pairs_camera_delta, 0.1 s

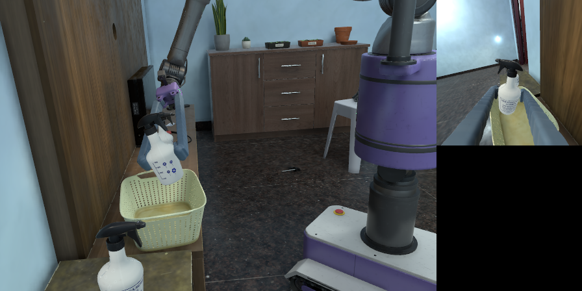R -159 30 1024, 3 72 -69, -93 27 24, 85. Camera 565, -5 -94 -33

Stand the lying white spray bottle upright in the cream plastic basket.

position x=+0 y=+14 z=-39 rotation rx=-2.4 ry=-8.4 rz=+9.4 grip=-3
